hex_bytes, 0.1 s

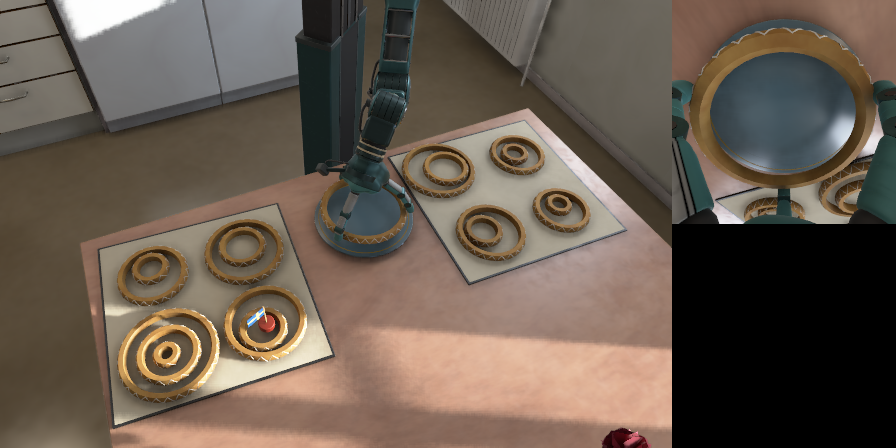R 64 907 781, 0 100 0, 55 0 83, 148, tips 0 -103 139, 88 51 141, -89 51 141. Base. Camera 948, 0 78 63, 100 0 0

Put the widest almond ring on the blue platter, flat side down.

7FF80E84D800800800000800800800800800800800800800800800800
